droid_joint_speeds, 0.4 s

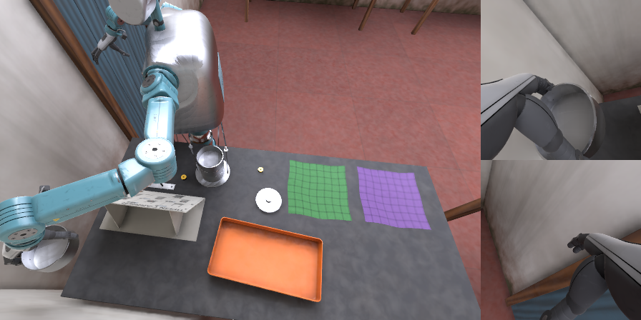R joints 30 62 -19 133 57 -81 28, 421 -268 220, 0 -1 -100, 94 35 0, 96, tips 15 -33 110, 21 125 110, 4 127 111. L joints 71 104 -56 75 98 -70 -9, 332 702 326, -9 -3 -100, -94 -32 10, 96, tips 16 19 119, 21 -113 120, 4 -109 124. Torso joints 341. Base. Camera -167 843 965, -5 -51 -86, -100 7 2

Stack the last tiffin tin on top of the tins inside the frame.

[0.00, 0.00, 0.00, 0.00, 0.00, 0.00, 0.00, 0.00, 0.000, 0.000, 0.000, 0.000, 0.000, 0.000, 0.000, 0.000, 0.000, 0.00, -0.03, 0.32, 0.51, -0.09, -0.28, 0.33, 0.00, 0.000, 0.000, 0.000, 0.000, 0.000, 0.000, 0.000, 0.000, 0.000, 0.000, 0.000, 0.000, 0.000]
